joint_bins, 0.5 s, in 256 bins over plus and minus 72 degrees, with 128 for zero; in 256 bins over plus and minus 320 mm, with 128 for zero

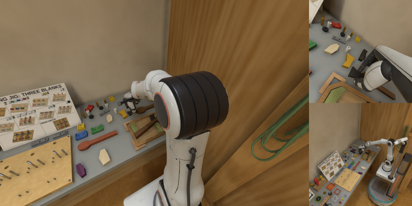R joints 8 4 121 13 21 -31, 616 -35 75, 2 -1 -100, 100 3 2, 10, tips 21 44 176, 22 86 178, 10 64 89, -15 60 80, -31 59 73. Torso joints 469. Base. Camera 15 116 672, 66 -36 -66, -48 -88 0

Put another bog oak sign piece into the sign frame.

143 125 132 166 157 39 0 128 128 128 128 128 128 128 128 128 128 128 128 128 128 128 128 128 128 128
